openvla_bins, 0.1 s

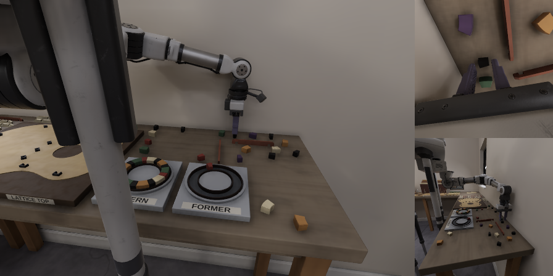R 107 -35 822, -2 90 44, -16 43 -89, 30. Base. Camera 1220, 2 -90 -44

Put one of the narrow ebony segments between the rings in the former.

128 131 129 128 128 128 0 128 128 128
